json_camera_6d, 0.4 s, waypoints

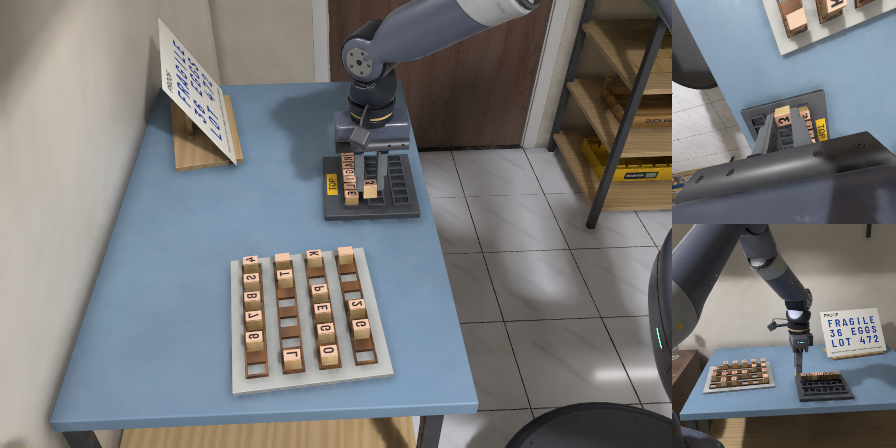R 54 -68 1002, 2 75 66, -100 6 -4, 21. Camera 698, -1 -75 -67
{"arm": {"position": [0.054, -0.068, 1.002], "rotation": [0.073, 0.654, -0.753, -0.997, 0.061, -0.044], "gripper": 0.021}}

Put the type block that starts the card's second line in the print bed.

{"arm": {"position": [0.060, -0.132, 1.077], "rotation": [0.053, 0.663, -0.747, -0.999, 0.045, -0.030], "gripper": 0.011}}
